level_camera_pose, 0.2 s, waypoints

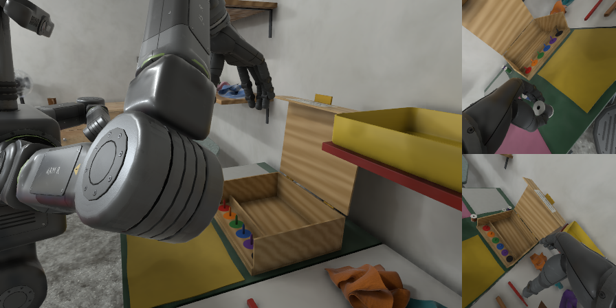R 2 85 527, 0 100 0, 74 0 67, 96, tips 15 -12 123, 21 106 124, 4 106 125, -13 107 122, -28 104 102. L -274 397 796, 0 100 0, -100 0 -4, 24, tips 16 -25 124, 24 -64 126, 6 -65 125, -10 -43 56, -22 -42 51. Base. Camera 492, 0 32 95, 100 1 0
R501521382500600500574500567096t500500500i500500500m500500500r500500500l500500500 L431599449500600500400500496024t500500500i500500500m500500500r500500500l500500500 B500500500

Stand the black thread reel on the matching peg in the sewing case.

L437593449500600500401500483009t501488497i499505499m501506498l501501500
